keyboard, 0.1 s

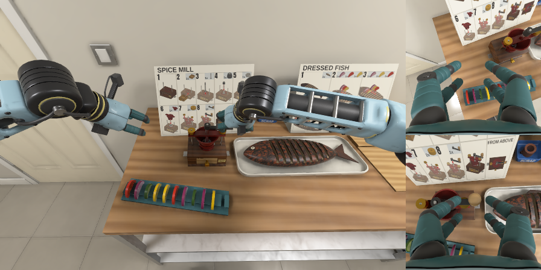R 97 371 404, -6 83 55, 100 7 1, 41, tips 19 -28 131, 19 29 131, -19 28 131, -19 -29 131. L -194 318 348, 20 82 54, 94 0 -34, 40, tips 19 28 131, 19 -29 131, -19 -28 131, -19 28 131. Base. Head 0 46. Camera 554, 0 72 69, 100 0 0

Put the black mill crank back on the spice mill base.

R> r4 s2 L> x1
